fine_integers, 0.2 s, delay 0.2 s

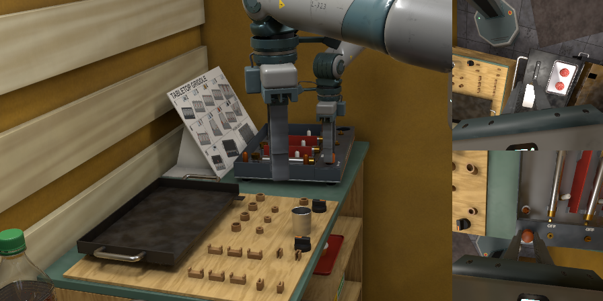R 324 -452 943, 0 0 -100, -36 -93 0, 30. L 542 328 1199, 0 0 -100, 0 100 0, 28. Base. Camera 629 1234 1528, -1 -95 -31, -100 3 -6
32368,-45241,94273,30874,-5725,14,3000,54214,32829,119909,-4,31413,68,2757,0,0,0

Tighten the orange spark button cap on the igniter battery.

32376,-45252,94277,23367,-20963,142,0,54218,32814,119908,-4,31414,75,2757,-2,-4,-3
